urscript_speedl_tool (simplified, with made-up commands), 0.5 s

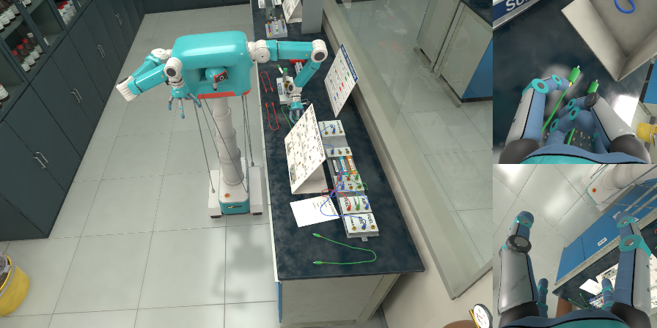R -382 936 1238, 0 100 0, 100 0 3, 126, tips 0 -73 123, 72 0 123, 0 72 123, -72 0 123. L 213 1337 1534, 4 70 -71, 6 -71 -70, 0, tips 0 -17 96, 20 0 123, 0 17 68, -20 0 123. Base. Camera 2226, -6 74 67, 100 8 0

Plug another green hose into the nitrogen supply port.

right: speedl(in_tool([0.000, 0.000, 0.000, 0.00, 0.00, 0.00]), a=5)
right: rq_move(0)
right: set_thumb([0.000, 0.000, 0.000])
right: set_index([0.000, 0.000, 0.000])
right: set_middle([0.000, 0.000, 0.000])
right: set_ring([0.000, 0.000, 0.000])
left: speedl(in_tool([0.006, 0.001, 0.034, 0.00, 0.10, -0.10]), a=5)
left: rq_move(255)
left: set_thumb([0.000, 0.000, 0.000])
left: set_index([0.000, 0.000, 0.000])
left: set_middle([0.000, 0.000, 0.000])
left: set_ring([0.000, 0.000, 0.000])
set_base([0.000, 0.000, 0.000])
